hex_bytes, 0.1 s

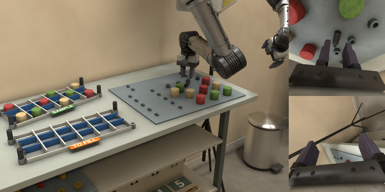R 585 485 1508, -7 69 72, 23 71 -67, 94. L 204 577 1505, 0 100 0, -91 0 42, 30. Base. Camera 644, 0 42 91, 100 0 0

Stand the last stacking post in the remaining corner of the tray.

8008008008008008000008067FD834800800800ADC800800800
